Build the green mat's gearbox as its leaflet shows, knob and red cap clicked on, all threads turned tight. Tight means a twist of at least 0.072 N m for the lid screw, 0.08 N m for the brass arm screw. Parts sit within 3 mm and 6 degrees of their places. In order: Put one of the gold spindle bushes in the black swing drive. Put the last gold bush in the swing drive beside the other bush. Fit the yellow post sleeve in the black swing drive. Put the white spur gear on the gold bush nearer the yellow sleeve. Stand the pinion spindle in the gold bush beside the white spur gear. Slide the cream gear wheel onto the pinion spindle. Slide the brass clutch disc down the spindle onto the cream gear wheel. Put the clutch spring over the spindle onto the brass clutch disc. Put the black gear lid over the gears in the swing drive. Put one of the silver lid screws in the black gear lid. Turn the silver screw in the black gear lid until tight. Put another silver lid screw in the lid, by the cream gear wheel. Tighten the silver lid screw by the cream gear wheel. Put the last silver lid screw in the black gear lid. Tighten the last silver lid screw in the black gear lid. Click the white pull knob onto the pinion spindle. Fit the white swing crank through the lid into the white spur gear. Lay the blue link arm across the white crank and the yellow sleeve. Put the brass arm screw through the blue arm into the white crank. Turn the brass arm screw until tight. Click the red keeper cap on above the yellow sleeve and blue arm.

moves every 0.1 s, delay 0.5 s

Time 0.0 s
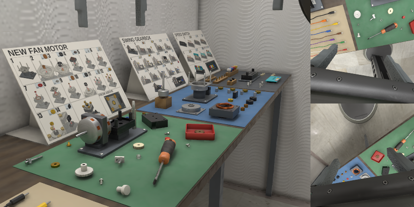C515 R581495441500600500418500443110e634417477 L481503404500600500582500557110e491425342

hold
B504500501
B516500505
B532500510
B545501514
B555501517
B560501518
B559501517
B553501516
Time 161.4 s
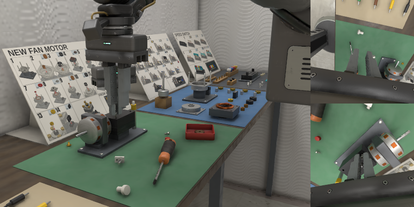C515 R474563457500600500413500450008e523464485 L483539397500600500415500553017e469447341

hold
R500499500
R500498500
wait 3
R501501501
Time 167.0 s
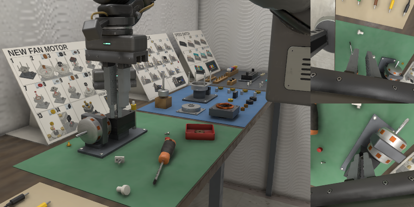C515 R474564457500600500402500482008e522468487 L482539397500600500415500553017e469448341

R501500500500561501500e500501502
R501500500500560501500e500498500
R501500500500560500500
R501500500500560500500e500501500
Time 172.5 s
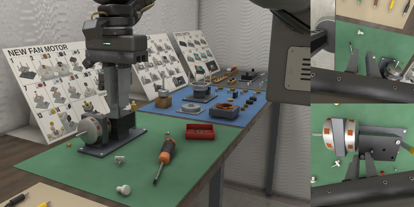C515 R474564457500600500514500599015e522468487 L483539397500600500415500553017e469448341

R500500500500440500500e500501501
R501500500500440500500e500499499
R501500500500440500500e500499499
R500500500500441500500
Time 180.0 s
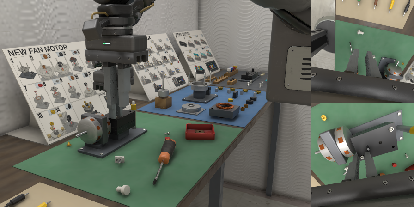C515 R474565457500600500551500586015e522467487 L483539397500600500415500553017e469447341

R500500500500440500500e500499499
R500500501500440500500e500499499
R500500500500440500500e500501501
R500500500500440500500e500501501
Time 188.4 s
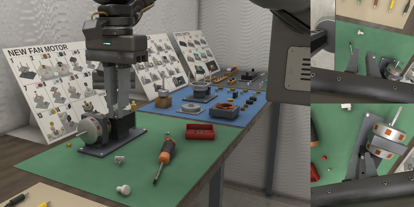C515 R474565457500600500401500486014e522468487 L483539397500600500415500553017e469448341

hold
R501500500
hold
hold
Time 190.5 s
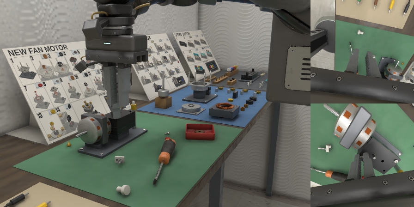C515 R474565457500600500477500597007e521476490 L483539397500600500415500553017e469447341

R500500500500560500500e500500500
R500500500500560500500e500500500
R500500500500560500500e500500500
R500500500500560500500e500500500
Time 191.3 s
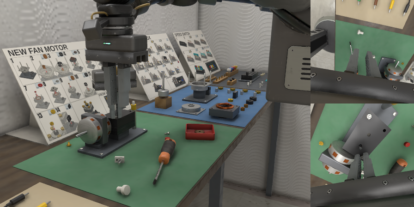C515 R474565457500600500597500524007e521476490 L483539397500600500415500553017e469447341

R501500500500560500500e500497498
R501500500500560500500
R501500500500560500500e500501500
R501500500500560500500
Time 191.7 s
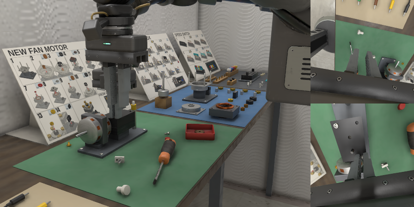C515 R474565457500600500586500449007e521476490 L482539397500600500415500553017e469447341

R501500500500548500500
R501500500500528500500e500504502
hold
hold
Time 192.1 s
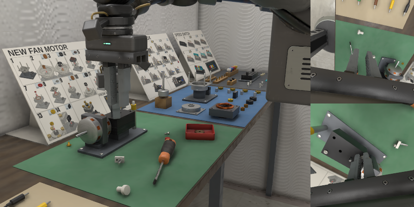C515 R474565457499600500525500403007e521476490 L483539397500600500415500553017e469447341

hold
R501500500500500499510
R501500500500500499507
hold
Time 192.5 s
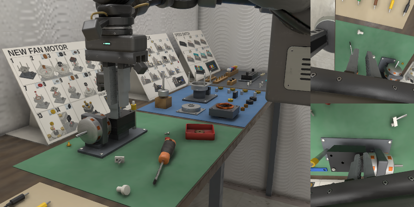C515 R474565457500600501472500404007e521478491 L482539397500600500415500553017e469447341

hold
R500500500499496500500
R500500500499477500500
R500499500500456500500
R500499500500442500500
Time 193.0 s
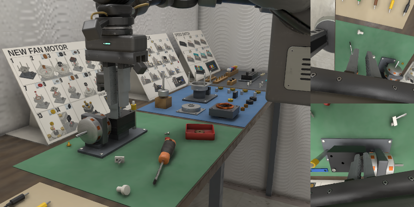C515 R474565457500600501471501404007e521478491 L482539397500600500415500553017e469447341

R500499500500438500500e502482494
R500499500500438500500
R500499500500437500500
R500500500500438500500
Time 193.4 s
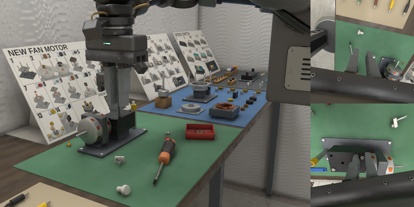C515 R474565457500600500480500402014e521477491 L482539397500600500415500553017e469447341

R500500501500438500500e501493497
R501500501500438500500e501496500
R500500500500438500500e500501501
R500500500500438500500e500501501
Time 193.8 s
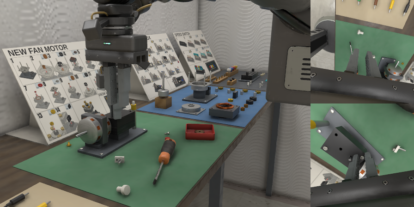C515 R474565457500600500554500416014e522472489 L483539397500600500415500553017e469447341

R500500500500438500500e500501501
R500499500500439500500e500499500
R500499500500438500500e500500500
R500500500500437500500e500500500
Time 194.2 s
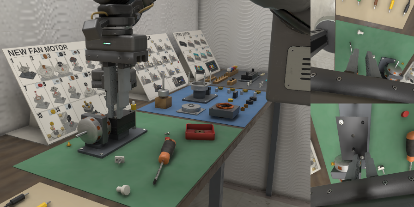C515 R474565457500600500598500481014e522468487 L483539397500600500415500553017e469447341

R500500500500438500500e501498501
R500500500500438500500e500499499
R501500500500438500500e500499500
R501500500500438500500e500499500
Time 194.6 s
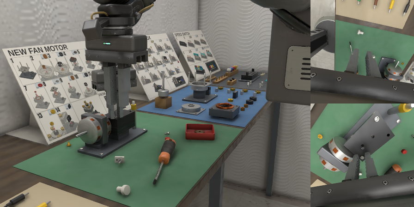C515 R474565457500600500582500557014e522469487 L482539397500600500415500553017e469447341

R500500500500439500500e500499499
R500500500500438500500e500500500
R500500500500438500500e500501501
R500499500500438500500e500500501
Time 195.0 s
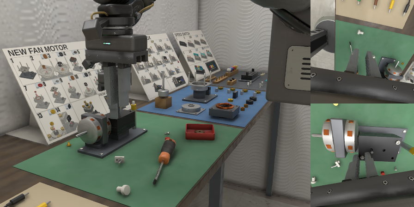C515 R474565457500600500514500599014e522468487 L482539397500600500415500553017e469447341

R500500500500439500500e500500500
R501500500500438499500e500500499
R501500500500437499500e500501500
R500500500500438500500
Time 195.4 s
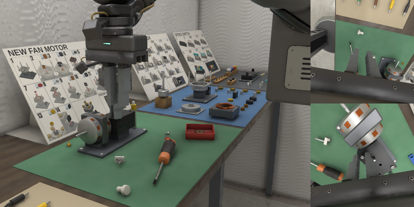C515 R474565457500600500439500579014e522468487 L483539397500600500415500553017e469447341

R500501500500442500500
R500500501500460500500e501494496
R500499500500482500500
R500500500
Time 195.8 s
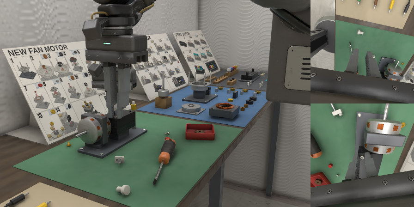C515 R474565457500600500401500510014e522468487 L483539397500600500415500553017e469447341

R500500500500500500486
hold
hold
hold
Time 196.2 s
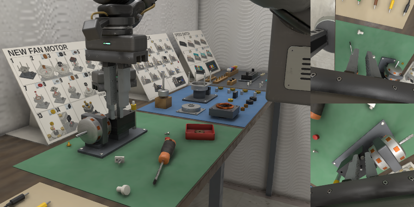C515 R474565457500600500419500442014e523466485 L483539397500600500415500553017e469447341

hold
hold
R500500500500511500500
R500500500500524500500
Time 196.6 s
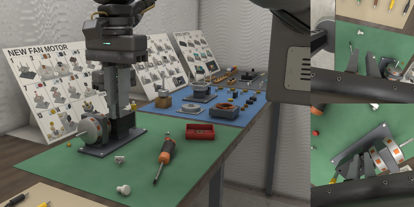C515 R474565457500600500421500439008e523466486 L482539397500600500415500553017e469447341

R500500500500539500500
R500500500500549500500
R500500500500555500500
R500500500500557501500
R500500500500556501500
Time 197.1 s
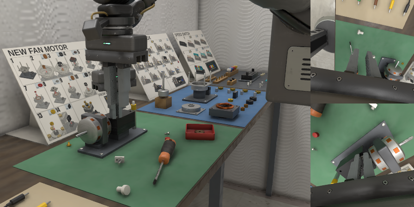C515 R474565457500600500416500446007e523466486 L483539397500600500415500553017e469447341

R501500500500556501500
R501500500499557500500e499510505
R501500500499557500500
R501500500500557500500e500500500
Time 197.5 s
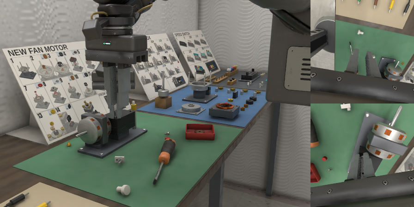C515 R474565457500600501400500506007e522471488 L482539397500600500415500553017e469448341

R501500500500557500500
R501500500500557500500e500498499
R501500500500558500500e500499499
R501500500500557500500
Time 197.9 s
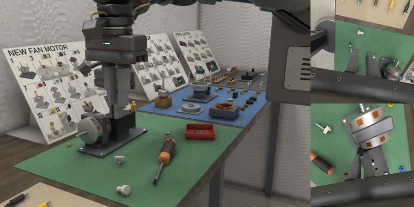C515 R474565457500600500431500572007e521476490 L482539397500600500415500553017e469447341

R501500500500558500500e500499499
R501500500500557500500
R501500500500556500500e500498499
R501500500500553500500e500500500
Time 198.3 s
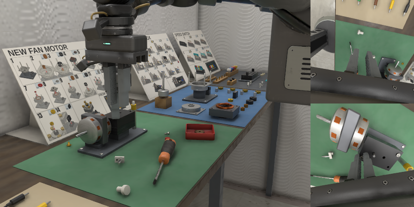C515 R474565457500600500497500600007e521477491 L482539397500600500415500553017e469447341

R501500500500548500500e500497498
R501500500500545500500e500499499
R501500500500544500500e500499499
R501500500500544500500
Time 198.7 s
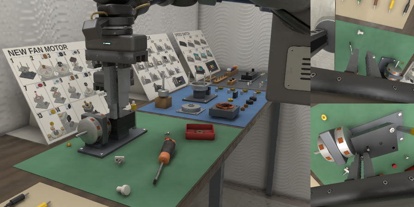C515 R474565457500600500566500575007e521476491 L482539397500600500415500553017e469447341

R501500500500542500500e500500500
R500500500499533500500
R501500501499523500500
R501500500500517500500
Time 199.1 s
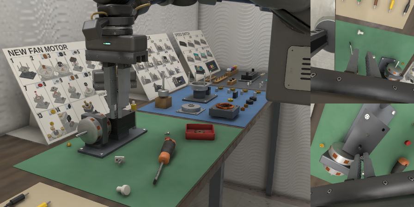C515 R474565457500600501597500522008e521476490 L482539397500600500415500553017e469447341

R501500500500493500500
hold
hold
hold
